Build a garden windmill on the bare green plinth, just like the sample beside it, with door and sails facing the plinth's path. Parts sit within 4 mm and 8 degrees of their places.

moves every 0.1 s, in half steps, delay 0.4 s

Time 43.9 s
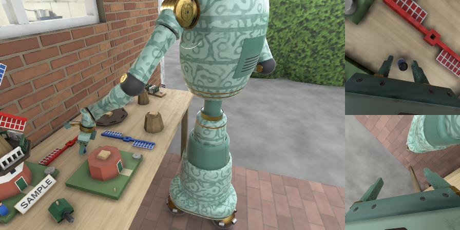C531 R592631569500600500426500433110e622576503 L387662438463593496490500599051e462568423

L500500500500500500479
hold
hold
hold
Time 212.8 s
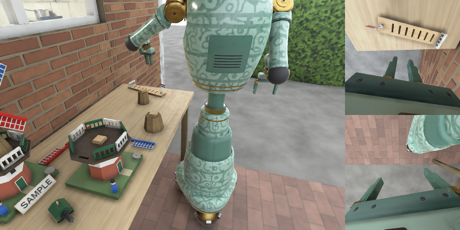C531 R646631535500600500400500507110e621576467 L454609625509599514416500555028e443554545

L426440519489500507500
L441452514492500506500
L461468510494500506500
L479482506
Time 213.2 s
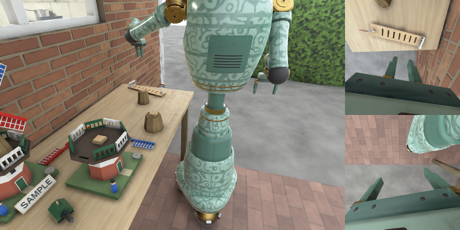C531 R646631535500600500400500507110e621576467 L436595630504600505416501554028e442545554

hold
hold
hold
hold
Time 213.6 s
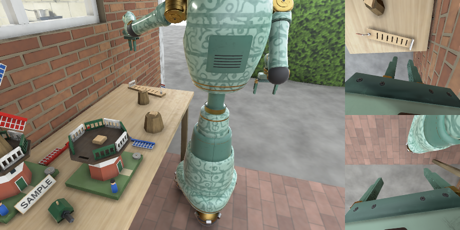C531 R646631535500600500400500507110e621576467 L425585633501600499416501554028e445538564

hold
R500504500 L500504500
R500514500e500512500 L500514500e500518500
R500524500e500524500 L502526501e498530499
R500532500e500532500 L502534501e496536499
R500538500e496534501 L499538502e496538499
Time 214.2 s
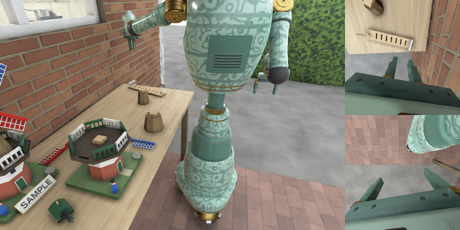C531 R646631535500600500400500507110e621576467 L424585633500600499416500554028e445538564

R501548498e491538503 L500548500e496542499
R501550498e491538503 L500550500e494544498
R500546500e494538504 L498546499e494542498
R500542500e497538503 L500542500e494540498
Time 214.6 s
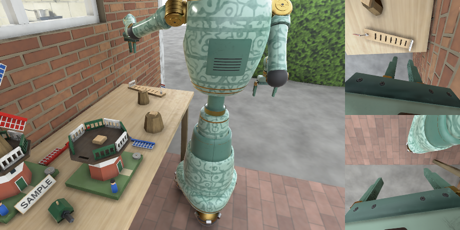C531 R646636535500600500400500507110e621580467 L424591633500600499416500554028e445543564

R500540500e497536503 L500540500e494540500
R501538498e497536501 L501538498e494540500
R500540500e497536503 L501540498e492540497
R500538500e497536503 L500540500e494538500
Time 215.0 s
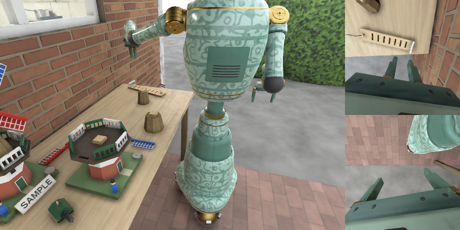C531 R646647535500600500400500507110e619588468 L424601633500600499416500554028e444552564

R500540500e495536503 L500542500e494538500
R501540498e497534503 L500538500e492538499
R501542498e497536503 L500540500e492538499
R501542498e494536504 L500542500e492540499
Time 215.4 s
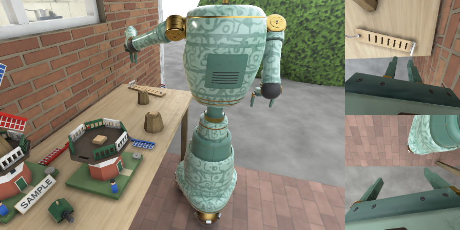C531 R646656535500600500400500507110e618596468 L424610633500600499416500554028e442561563

R500542500e494536504 L500544500e492540499
R498542499e496534505 L500542500e492538499
R498542499e494536504 L501542498e492538499
R500542500e494536506 L501542498e490538499
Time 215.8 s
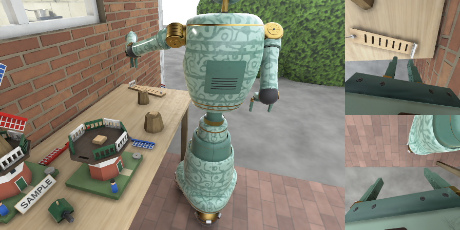C531 R646665535500600500400500507110e617604469 L424619633500600499416500554028e440570563

R500542500e494536506 L500542500e490536499
R500544500e494534506 L500542500e490536499
R500542500500500500500e494534506 L501540498e490534499
R500540500e494532504 L501538498e490530499
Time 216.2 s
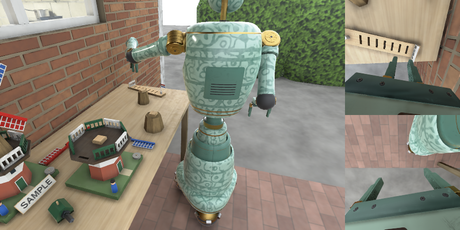C531 R646674535500600499400500507110e616612469 L424629633500600499416500554028e438578563

R500536500e494530504 L500536500e490528499
R503532499e495528503 L498530499e490526499
R502524501e497522501 L500520500e490518499
R500512500e498512499 L501510498e492508497
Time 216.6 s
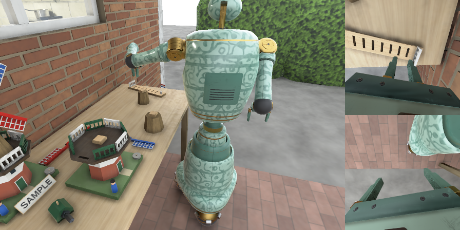C531 R646684535500600499400500507110e615619470 L424638633500600499416500554028e436586562

hold
hold
R500502500
hold
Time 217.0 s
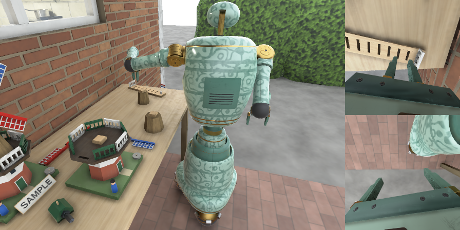C531 R646691535500600499400500507110e614625471 L424645633500600499416500554028e434591562

hold
L489500509
L477500520
L463502534502498501500
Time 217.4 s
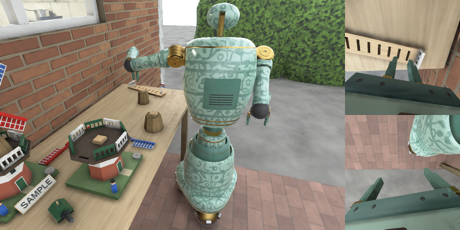C531 R646691535500600499400500507110e614626471 L424645633500600500416500554028e434592561

L454502542
L462502538501500503500
L475500525
L485500512
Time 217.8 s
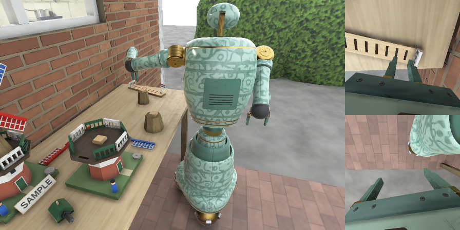C531 R646691535500600499400500507110e614626471 L422645635500600499416501554028e435593564

hold
hold
L500498500
hold
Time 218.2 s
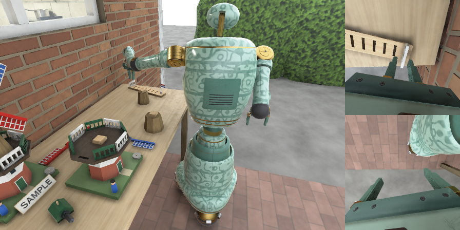C531 R646691535500600499400500507110e614626471 L414646642500600500416500554028e441594576

hold
hold
L500512500
L499522502
L499532502
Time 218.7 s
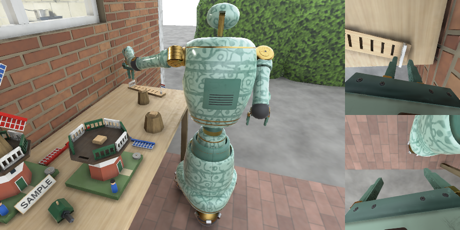C531 R646691535500600499400500507110e614626471 L413646643499600500416499553028e442594576

L502534501
L500532500
L500524500
L500514500
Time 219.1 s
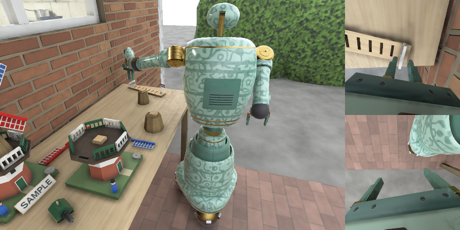C531 R646691535500600499400500507110e614626471 L413649643499600500416499554028e442595577

hold
hold
L501498498500500500472
hold
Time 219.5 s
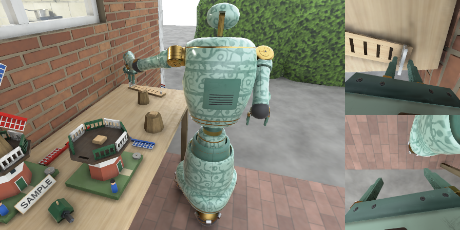C531 R646691535500600499400500507110e614626471 L413655643499600500416499554028e444597577

hold
hold
hold
hold
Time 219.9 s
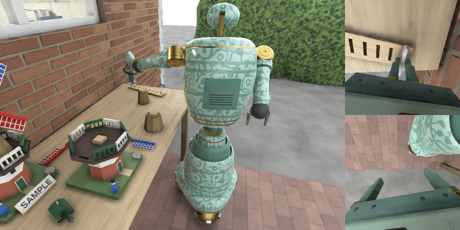C531 R646691535500600499400500507110e614626471 L413655643499600500416499554007e444597577

L500484500
L503470497500498500500
L515462480500488500500
L529464459500480500500
L541468442501472498500
L550472432499470496500
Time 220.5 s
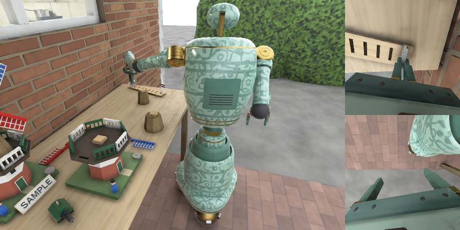C531 R646691535500600499400500507110e614626471 L413654643499600500416499554007e443597577

L545480441497476495500
L533488458497482497500
L518494479
L506498494499496497500
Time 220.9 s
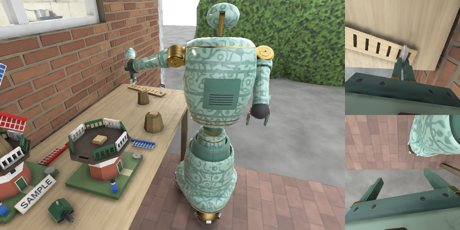C531 R646691535500600499400500507110e614626471 L419647636498600501409497541007e435594564

hold
hold
hold
R500496500 L501494498
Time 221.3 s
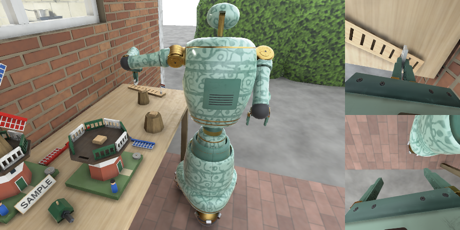C531 R646691535500600499400500507110e614626471 L426644627499600500404499529007e430585554

R500488500502500501500e501490498 L501486498e499484497
R500480500e501482496 L500478500e501478498
R501472498e503478497 L500470500502500501500e503478497
R500466500e506474496 L501464498e503474497
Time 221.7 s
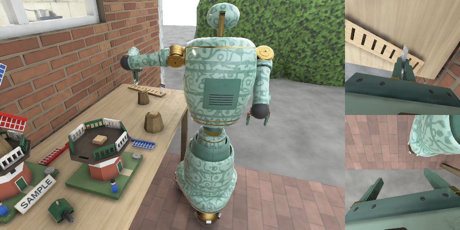C531 R646691535500600499400500507110e614626471 L426644627500600500404500528007e430586555

R500458500e506470496 L501456498e505468497
R500452500e508466494 L500450500e504466499
R502446501e511464493 L500444500e504462499
R502446501e511464493 L500444500e504460499
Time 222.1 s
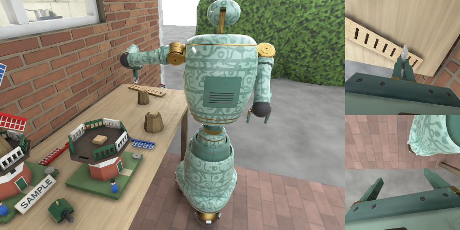C531 R646686535500600500400500507110e614622470 L426638626499600501404499528007e430582554

R500454500500500500500e508466494 L503454499e506462500
R500454500e508466494 L500456500e504462499
R500460500e506468496 L500460500e504466499
R500460500e506466496 L500458500e504466499
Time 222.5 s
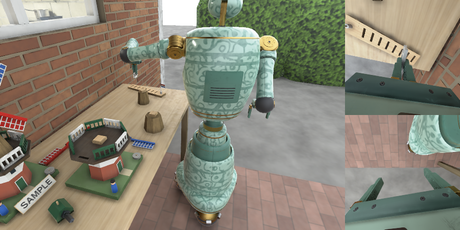C531 R646675536500600500400500507110e616615469 L426627626499600501404499528007e431574554

R500458500e506466496 L500456500e504462499
R500458500e505466497 L500456500e504462499
R500460500e505466497 L502460501e504464499
R501458498e505464497 L500458500e504462499
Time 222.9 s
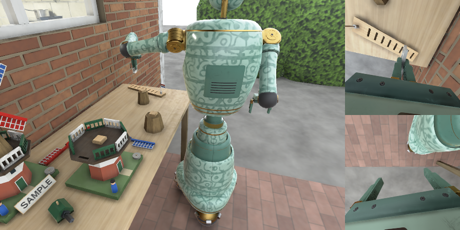C531 R646665536500600500400500507110e618608468 L426618626500600501404499528007e432566554

R501458498e505464497 L501458498e504462499
R501458498e505464497 L501458498e504462499
R500458500e505464497 L500458500e504460501
R500460500e504466499 L500460500e504462501
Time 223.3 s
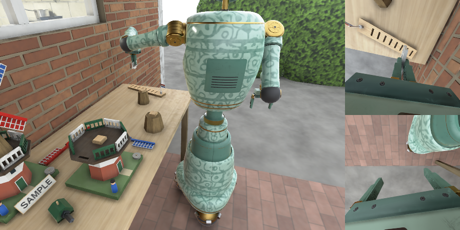C531 R646656536500600500400500507110e619601468 L426608626499600501404499528007e434558554

R500462500e504466499 L500462500e504464501
R500460500e505464497 L500460500e504462501
R500460500e504462499 L500458500e504460501
R501460498e503462499 L500460500e504460501
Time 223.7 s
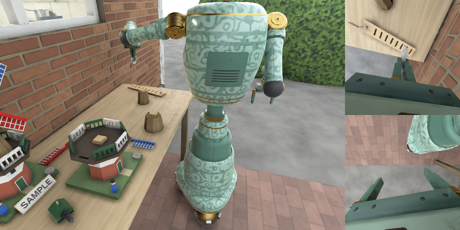C531 R646647535500600500400500507110e620593467 L426599626499600500404499528007e435549554

R501458498e503462499 L500458500e504460501
R500458500e503464499 L503458499e504460501
R500460500e504464501 L503460499e504460501
R500460500e504462499 L500460500e504460501
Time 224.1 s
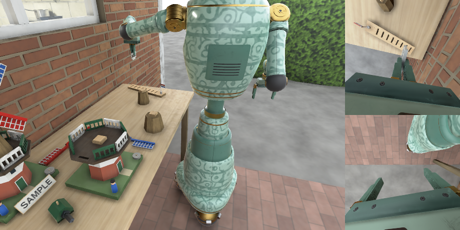C531 R646638535500600500400500507110e621585467 L426591626499600501404499528007e436541555

R500458500e504462499 L500458500e504460501
R501458498e504462499 L500458500e504458501
R501460498e502462501 L500458500e504460501
R501460498e502462501 L500460500e504460501
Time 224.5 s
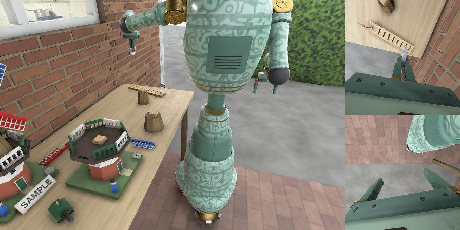C531 R646629535500600500400500507110e622577467 L426582626499600500404499528007e436532555

R500462500e501464503 L500462500e504460501
R500468500e499464502 L500466500e504462501
R500474500e497466503 L501474498e504466501
R500482500e497476503 L501484498e504476501
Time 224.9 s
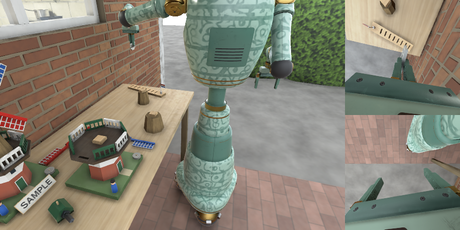C531 R646620535500600500400500507110e622568466 L426573626499600500404499528007e437523555

R500490500e499490502 L500490500
Re502498501
hold
hold
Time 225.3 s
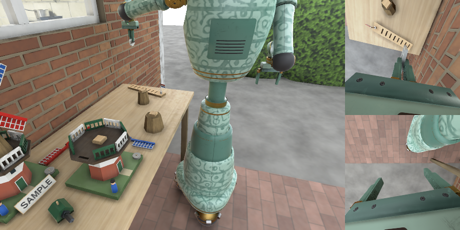C531 R646614535500600500400500507110e622560466 L426567626499600500404499528007e438515555

R501498498
hold
R500498500498500499500 B499500502
B497500508
B493501517
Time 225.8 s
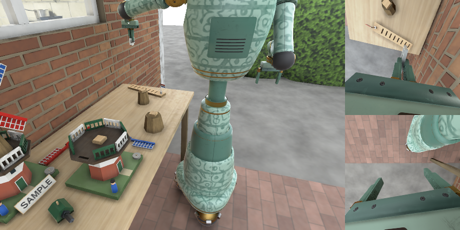C531 R646613535500600500400500507110e622559466 L426566626499600501404499528007e438514555

B490501526
L499498496 B486501535
B483502544
B480502551
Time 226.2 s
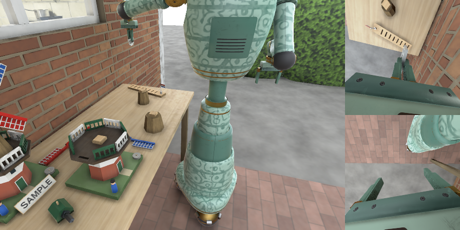C531 R645613536500600499400500506110e623559467 L424566623499600500403499526007e437514553

B477502560
B474502565
B472502570
B471501575
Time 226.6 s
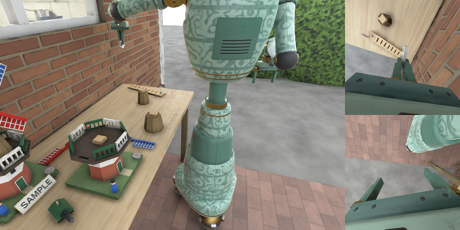C531 R640613539500600499400500494110e626559467 L410566600499600500401499515007e432514534

B470501578
B468502581
B468502582
B468502580
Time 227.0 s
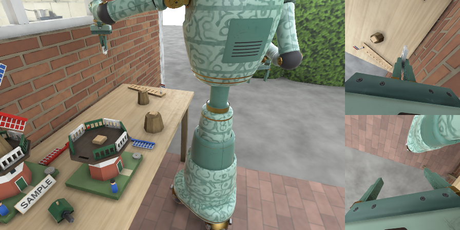C531 R631613542501600500403501474110e631559469 L393566556499600500400499495007e428514497

R502500501 B468502580
B469501579
L502498501 B471501575
B473502570
